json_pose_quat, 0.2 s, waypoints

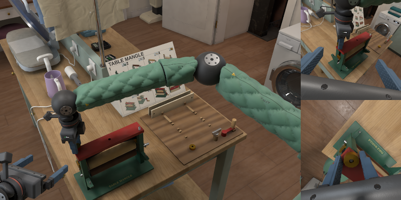R 778 336 225, 0 0 -100, 80 -61 0, 36. L 629 471 365, 53 -76 -37, -82 -58 0, 110. Base. Camera 1 536 1032, 64 -45 -62, -58 -81 -1
{"right": {"position": [0.778, 0.336, 0.225], "rotation": [0.001, 0.896, 0.444, -0.001], "gripper": 0.036}, "left": {"position": [0.629, 0.471, 0.365], "rotation": [0.259, 0.735, -0.381, 0.497], "gripper": 0.110}, "base": [0.000, 0.000, 0.000]}

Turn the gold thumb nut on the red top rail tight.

{"right": {"position": [0.777, 0.336, 0.225], "rotation": [0.002, 0.770, 0.638, -0.001]}, "left": {"position": [0.630, 0.471, 0.364], "rotation": [0.258, 0.735, -0.381, 0.499]}, "base": [0.000, 0.001, 0.000]}
